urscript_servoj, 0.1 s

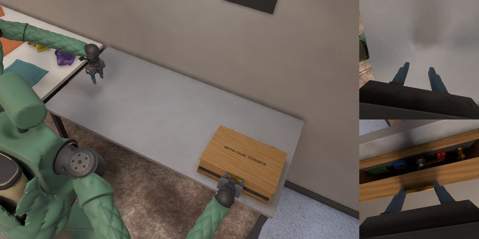R joints 108 131 -111 119 -92 31 -14, 429 -809 929, 85 -5 -52, 5 100 0, 70. L joints 113 42 -118 115 -80 72 -33, 690 154 962, 0 0 -100, 98 -18 0, 50. Torso joints 623. Base. Camera -353 -814 2258, 58 23 -78, 42 -91 4
servoj([1.8827, 2.2876, -1.9418, 2.0708, -1.6048, 0.5339, -0.2431]) # right
rq_move(93) # right
servoj([1.9671, 0.7414, -2.0586, 2.0102, -1.3892, 1.2586, -0.5803]) # left
rq_move(139) # left
set_torso([0.623])
set_base([0.000, 0.000, 0.0000])

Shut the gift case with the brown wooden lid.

servoj([1.8850, 2.2931, -1.9534, 2.0662, -1.5905, 0.5231, -0.2638]) # right
rq_move(128) # right
set_base([0.000, 0.000, -0.0002])
